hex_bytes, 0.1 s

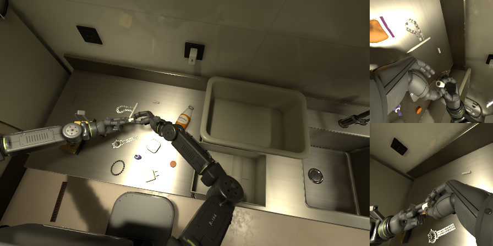R -192 724 311, -98 18 -9, -2 39 92, 7, tips 12 27 104, 20 47 105, 5 47 106, -9 36 47, -18 35 42. L -232 731 304, 99 -15 8, -9 -84 -53, 42, tips 13 -12 105, 20 -67 106, 5 -67 105, -8 -34 55, -18 -32 49. Base. Camera 1666, 4 92 38, 100 -5 0

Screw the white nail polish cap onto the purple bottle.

8117F17E081D7ED7CAFFF80080080080080080080080080080080080080080080074F82B7928427079347AD8008008008008008008008008008008008007FE7FA80C800800800
